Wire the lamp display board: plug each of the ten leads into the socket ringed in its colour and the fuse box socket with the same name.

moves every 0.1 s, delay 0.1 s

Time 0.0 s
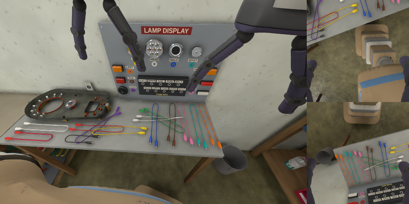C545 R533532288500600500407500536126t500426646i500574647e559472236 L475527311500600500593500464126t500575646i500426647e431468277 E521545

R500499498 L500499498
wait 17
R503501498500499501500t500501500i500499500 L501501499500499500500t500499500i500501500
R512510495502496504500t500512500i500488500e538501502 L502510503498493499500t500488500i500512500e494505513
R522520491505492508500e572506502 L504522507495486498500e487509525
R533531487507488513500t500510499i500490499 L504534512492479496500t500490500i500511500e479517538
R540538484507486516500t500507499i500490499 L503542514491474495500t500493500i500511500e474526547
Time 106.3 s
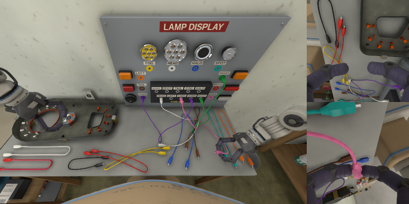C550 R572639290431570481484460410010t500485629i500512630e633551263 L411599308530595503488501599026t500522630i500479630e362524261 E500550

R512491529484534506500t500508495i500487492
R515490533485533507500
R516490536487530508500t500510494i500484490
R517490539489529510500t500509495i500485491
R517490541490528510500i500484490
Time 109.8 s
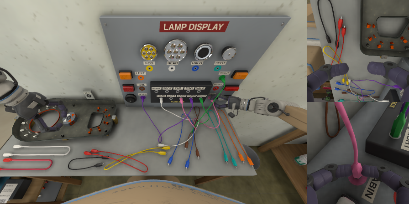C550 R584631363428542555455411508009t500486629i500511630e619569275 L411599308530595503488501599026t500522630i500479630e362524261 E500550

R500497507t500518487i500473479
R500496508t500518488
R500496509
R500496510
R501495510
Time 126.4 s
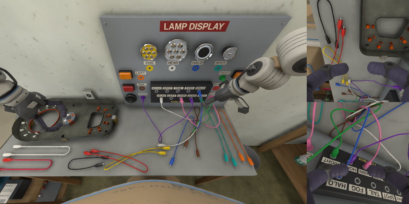C550 R559599331479592533414499448026t500479630i500521631e620523282 L411599308530595504488500599026t500522630i500479630e362524260 E500550

R514504466496463499500
R516506468497463498500
R518508470498464499500e511504485
R519510471499463500500e510503486
R521511473500463501500
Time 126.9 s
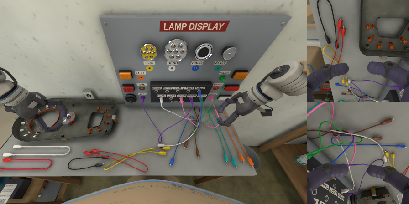C550 R566602314467594511463497407026t500479630i500521631e629526271 L411599308530595504488500599026t500522630i500479630e362524261 E500550

R522512474500463501500
R524514475500463502500
R525515476499463503500
R526517477499463503500
R527517479498464504500
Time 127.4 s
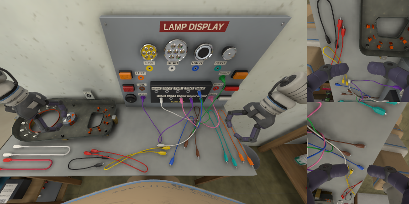C550 R578609301464593488526497404026t500479630i500521631e633529266 L411599308529595504488500599026t500522630i500479630e362524261 E500550

R527519480497465504500e493500514
R528520481497465505500
R530521482496464505500
R531523483495465505500
R532525485494465504500
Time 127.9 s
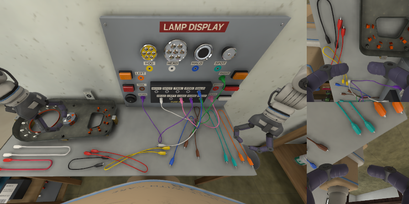C550 R592620290472589463578498437026t500479630i500521631e629531272 L411600308529596504488500599026t500522630i500479630e362524261 E500550

R532527486493466504500
R532530487492466503500
R532533489492468502500
R525532492493475501500
R517528495495484501500
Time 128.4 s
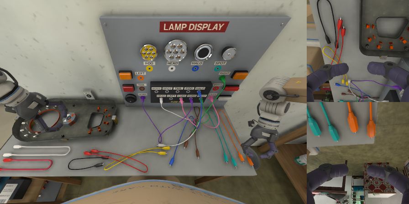C550 R610635283495580441600499491026t500479630i500521631e617539287 L411600308529596504488500599026t500522630i500479630e362524260 E500550

R508517497498492500500
hold
hold
R500498499501500500500
hold
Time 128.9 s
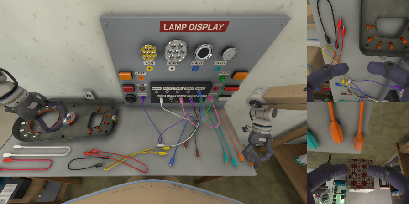C550 R615643282505577437600500507026t500479630i500521631e610546292 L411600308529596504488500599026t500522630i500479630e362524260 E500550

R500500498
R500508492
R500517486501501501500
R501522487
R500521493501501500500
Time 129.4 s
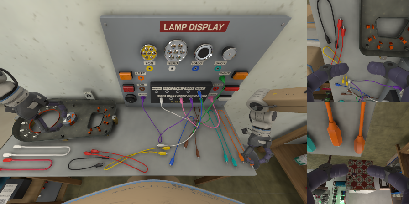C550 R615647279504578437600500506026t500479630i500521631e612548290 L411600308529595504488500599026t500522630i500479630e362524260 E500550

R500515502
R499509508
R499504511
R499501511
R500499507500500500500
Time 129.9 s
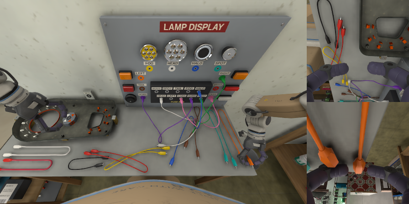C550 R615654281503578438600500505026t500479630i500521631e607555292 L411600308529596504488500599026t500522630i500479630e362524260 E500550

R500499502
hold
hold
hold
hold
hold
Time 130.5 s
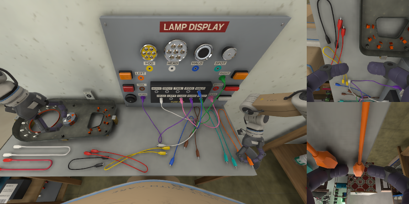C550 R614654283503578437600500505026t500479630i500521631e605556293 L411600308529595504488500599026t500522630i500479630e362524260 E500550

R499499498
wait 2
Rt500499501
hold
R500500498t500506501i500495500
R500501498t500505500
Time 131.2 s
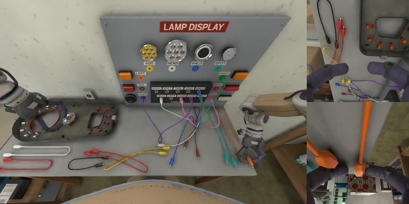C550 R614654283503578437600500505026t500479630i500521631e605555293 L411600308529595504488500599026t500522630i500479630e362524260 E500550

R501502498i500495500
Rt500502500i500499499
hold
Rt500502501
Rt500503501
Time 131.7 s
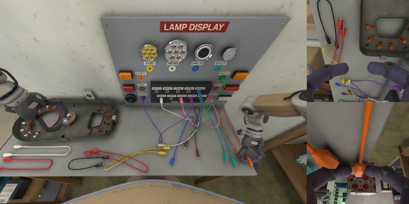C550 R614654283503578437600500505017t500484629i500518631e605556293 L411600308530595504488500599026t500522630i500479630e362524261 E500550

hold
Rt500503501
Rt500504498i500489495
Rt500510493i500479487
Rt500515489i500472480
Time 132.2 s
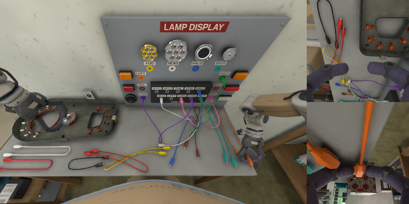C550 R614654283503578438600500505014t500487629i500517630e605556293 L411600308530595504488500599026t500522630i500479630e362524261 E500550

Rt500513491
Rt500514491i500473482
hold
R496496499500501501500
R491485500501503501500t500514491
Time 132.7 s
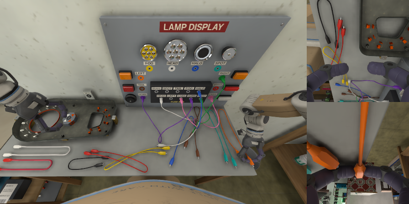C550 R615655283503578438600500505010t500489627i500515629e605556293 L411600308529596504488500599026t500522630i500479630e362524261 E500550

R482474501502507501500
R471467503503514500500t500512492i500476484
R462469505504521500500t500511493i500478486
R457474507504524500500t500513492i500476484
R454478509504527500500t500515490i500474481
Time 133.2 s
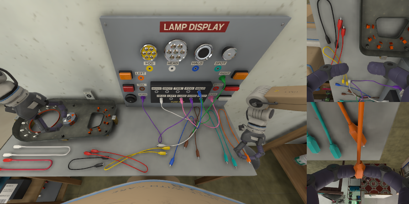C550 R603643284492581442599501487009t500489628i500515630e614546289 L411600308529595504488500599026t500522630i500479630e362524260 E500550

R453481510504528500500
R454484511504529499500
R455486512503530499500
R456487512503531499500
R456488513503532499500
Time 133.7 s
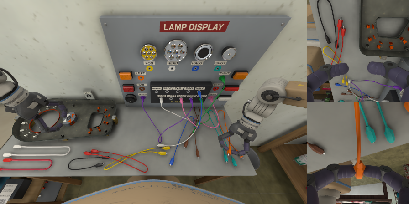C550 R579635291469585458581501442009t500489628i500515630e623543281 L411600308529595503488500599026t500522630i500479630e362524261 E500550

R458490514502532499500
R459491515502533499500
R459491516501534499500
R462491516501534499500
R463492517501535500500
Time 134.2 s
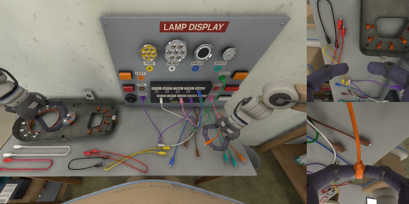C550 R557630300455588484537502407009t500489628i500515630e626546277 L411600308529595504488500599026t500522630i500479630e362524261 E500550

R466493518501535500500
R466494519500535500500t500513491i500476483
R469494520500535500500t500514490i500474481
R471495521500536501500t500513491i500476483e476504523
R473495522501536502500
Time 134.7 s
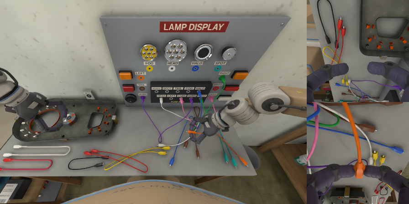C550 R539627311455588513478503403009t500489628i500514630e620550283 L411600308529596504488500599026t500522630i500479630e362524261 E500550

R475495523501536502500
R478495524501536502500t500515490i500474481
R480496526502537502500
R483497527502537503500
R486498527503536503500
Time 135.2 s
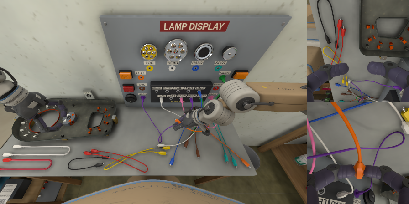C550 R527624324469587539424502435009t500489628i500514630e602551296 L411599308529596504488500599026t500522630i500479630e362524260 E500550

R490499528504534502500e447495518
R493500529504531502500e448487514
R497501529504528501500e454485511
R500502527504522501500e465491506
R502502523503514501500
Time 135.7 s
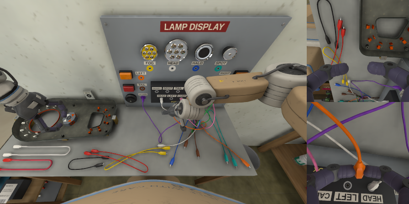C550 R523625340492583555401500486009t500489628i500514630e578547304 L411599308529596504488500599026t500522630i500479630e362524260 E500550

R503502515501507500500
R502501507501503500500t500514491i500475483
Rt500511494i500480488
Rt500507496i500485492
Rt500507497i500486493
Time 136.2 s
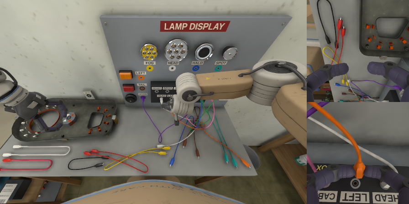C550 R523626347500581558400500500009t500489628i500514630e572547305 L411599308529595504488500599026t500522630i500479630e362524260 E500550

Rt500507496
hold
R502498498
hold
hold
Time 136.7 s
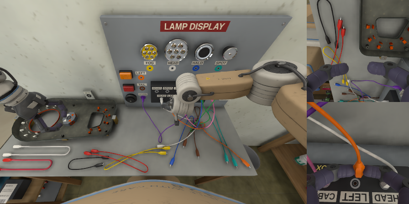C550 R523626347500581559400500500010t500488629i500514630e572547305 L411599308530595504488500599026t500522630i500479630e362524260 E500550

hold
R503496505498502500500
R504493511496503500500
R504493513
R503496511499501500500
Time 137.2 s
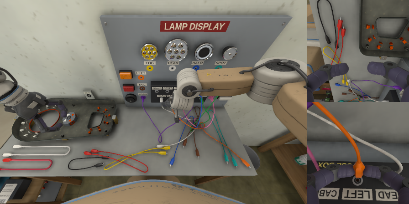C550 R524624350501583556400500503010t500488629i500514630e572546305 L411599308530595504488500599026t500522630i500479630e362524260 E500550

R502497508
R501498505
R501499503
R501499501
hold
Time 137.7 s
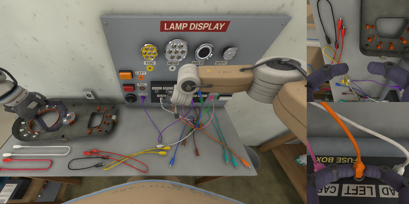C550 R525624354502583555400500503010t500488629i500514630e572545305 L411599308530595504488500599026t500522630i500479630e362524260 E500550

R501498501
R501499502t500510494i500483491
R501499503t500512492i500481489
R501498505t500513491i500478487
R502497507t500515489i500476484
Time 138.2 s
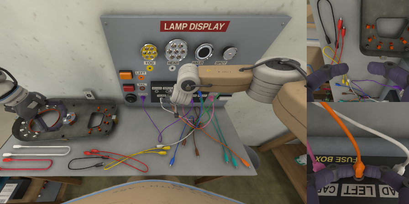C550 R524624355502583555400500503009t500488629i500514630e572545305 L411599308530595504488500599026t500522630i500479630e362524261 E500550

R502497508t500516488i500473482
R502497510t500517488i500472481
R502496511
R502496511
R502495511
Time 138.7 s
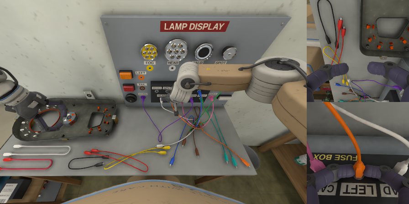C550 R524624357501584555400500502009t500489629i500514630e572545306 L411599309530595504488500599026t500522630i500479630e362524262 E500550

hold
hold
R502497505501501500500
R502498501500501500500
R502499498
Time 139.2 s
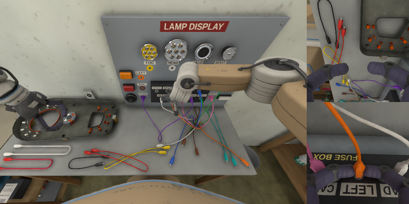C550 R524624357502584555400500502009t500489629i500514630e571545306 L411599309530595504488500599026t500522630i500479630e363524262 E500550

R502500497
R501500497500500500500
hold
hold
hold
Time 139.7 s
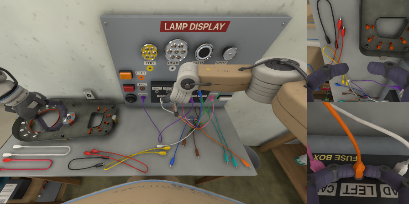C550 R524624356502584555400500503009t500489629i500514630e572545305 L411599308530595504488500599026t500522630i500479630e362524260 E500550

R501499498t500509495i500484492
R501499499t500500499i500499500
Rt500498500i500502500
Rt500496500i500504500
Rt500496500
R502498499
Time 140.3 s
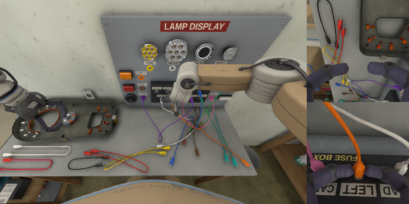C550 R524624356502584554400501503015t500485629i500517630e572545305 L411599308530595504488500599026t500522630i500479630e362524260 E500550

R501493495t500499500
R501487491500499500500t500499500
R499482486499495501500
R498480482497489502500t500494501i500504500e517485500
R497483479494478502500e529485498
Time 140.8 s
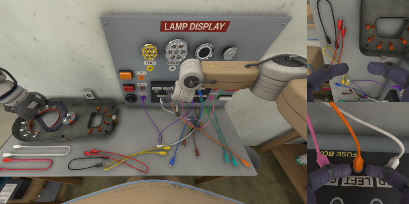C550 R524619352498584554400500498019t500482629i500518630e574543305 L411599308530595504488500599026t500522630i500479630e362524260 E500550

R496486477492469502500i500504500e536489495
R496490477491464502500e536493493
R497493478491463502500e529496492
R497495479492462501500e521495494
R498497480493462500500
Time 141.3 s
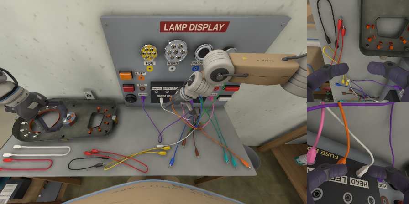C550 R521615341472590533416494446029t500477630i500523630e589538303 L411600308530595504488500599026t500522630i500479630e362524260 E500550

R500500480494461499500
R501500481495461498500
R503502481496461497500
R503503481497462497500
R505504481498462497500
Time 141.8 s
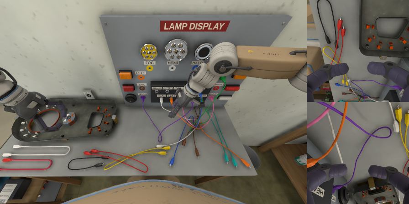C550 R520615331463593502468489406029t500477630i500523630e591535302 L411599308530595504488500599026t500522630i500479630e362524260 E500550

R505505481498461498500
R507507481499461498500
R508508481500462499500
R510509482501463500500e480492503
R511510482502462501500
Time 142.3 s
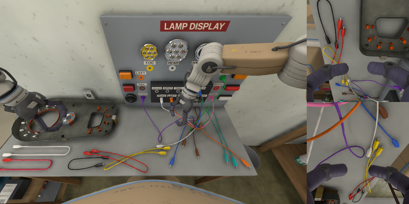C550 R524619321474594478534488407029t500477630i500523630e583532304 L411599308530595504488500599026t500522630i500479630e362524260 E500550

R513512482502462501500
R514515481501462502500
R516517482500463504500
R518519481499463506500
R520523482498465507500
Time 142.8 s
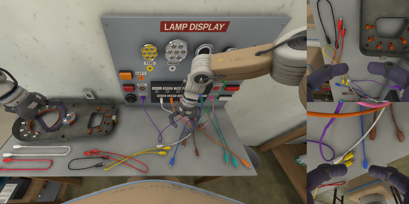C550 R531627312488594467585492448029t500477630i500523630e576530305 L411599308530595504488500599026t500522630i500479630e362524260 E500550

R521528482497466507500e493519502
R517531486497474506500e494528502
R512528491498484504500e495528501
R507517495499492502500e496519500
hold
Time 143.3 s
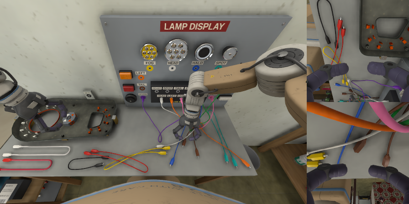C550 R539642305496591459600500491029t500477630i500523630e573540305 L411599308529595504488500599026t500522630i500479630e362524260 E500550

hold
hold
R498509495
R495518492501499500500
R495523492
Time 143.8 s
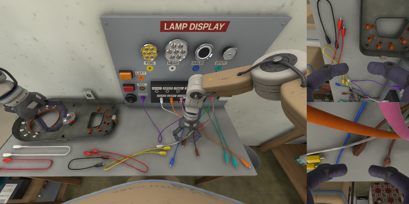C550 R538645304497591459600500492029t500477630i500523630e573542305 L411599308530595504488500599026t500522630i500479630e362524260 E500550

R497520496
R501515500e493516498
R503511503e494514498
R505505505e496510499
R505502506
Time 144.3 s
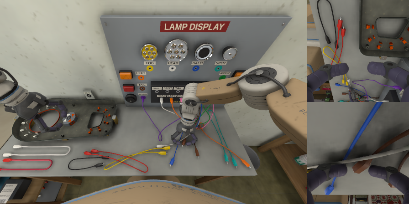C550 R537654304497591459600500493029t500477630i500523630e569551304 L411599308530595504488500599026t500522630i500479630e362524260 E500550

hold
R503500502
hold
Rt500499501
R503500500500501499500t500501501
R503500502500503499500t500503500i500496499
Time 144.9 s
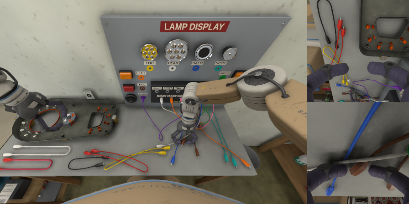C550 R538654306497591460600501493029t500477629i500523630e569552304 L411599308530595504488500599026t500522630i500479630e362524261 E500550

R503501504500505499500t500504501i500496500
R503502504t500504501i500495501
R503503502i500496501
R503503500t500497501i500495500
Ri500495500
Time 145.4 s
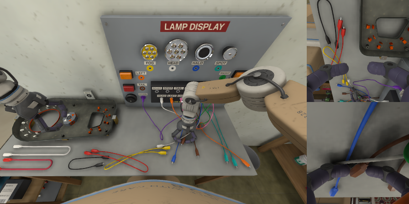C550 R538654307495591460599500490020t500481629i500518631e569552304 L411599308530595504488500599026t500522630i500479630e363524261 E500550

Ri500495500
Ri500495500
Ri500495500
Rt500505500i500493496
Rt500513496i500483489
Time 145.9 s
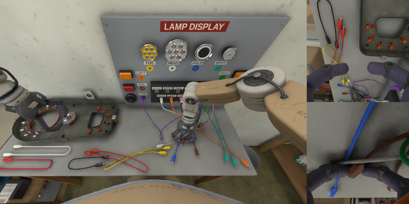C550 R538654307496591460599500490016t500479628i500512630e569552304 L411599309530595504488500599026t500522630i500479630e362524261 E500550

Rt500519491i500475480
Rt500519491i500476483
hold
Rt500518490
R504502499500501499500t500519490i500476484
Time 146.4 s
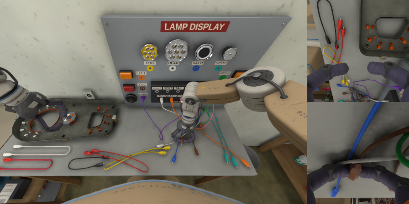C550 R538654308495591460599501490008t500483628i500508627e569552304 L411599308530595504488500599026t500522630i500479630e363524261 E500550

hold
R506500490
R507496477499501499500t500519489i500475482
R508491460498502499500
R507485448498503499500t500519489
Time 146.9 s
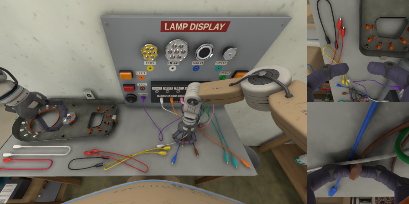C550 R539654304495591460599500489008t500484629i500508628e573552304 L411599308530595503488500599026t500522630i500479630e363524260 E500550

R506480444498506499500t500516491i500479486
R504478445496509499500t500512494i500483491
R502475453494516499500i500484491
R500471461491525500500t500515491i500481488
R497471478490532500500t500517490i500479486
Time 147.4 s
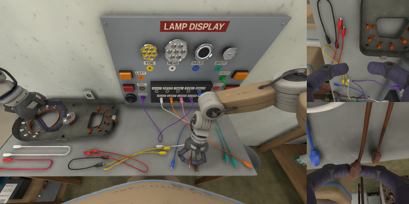C550 R541644278491590457597497475008t500483630i500508629e591550301 L411599308530595504488500599026t500522630i500479630e362524260 E500550

R494473495490536501500t500518488i500476483 L502498499500500500500
R492477511492537502500t500519487i500475482e534496482
R492479521493537503500t500518488i500476483e533495480
R492481527495537503500t500520487i500474481
R493483529496537503500t500518488i500476483
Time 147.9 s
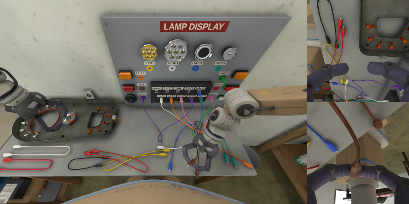C550 R536631278461583459564492424008t500484630i500508629e610548292 L411599308530595503488500599026t500522630i500479630e362524261 E500550

R494485532498537502500t500516490i500478486
R494485534499538502500t500512492i500483490
R494486535500537501500t500510494i500487493
R494486535501537501500i500486492
R495487536501536500500e503498497
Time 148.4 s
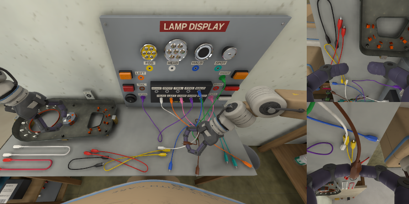C550 R532624296441580489504490401008t500483631i500508629e621549282 L411599308530595503488500599026t500522630i500479630e362524261 E500550

R496487536501537499500t500511493e497495504
R496487535501537497500
R496487536501537497500t500513492i500484490
R497489535500536496500t500515490i500481488
R498489535499537495500t500517489i500479486
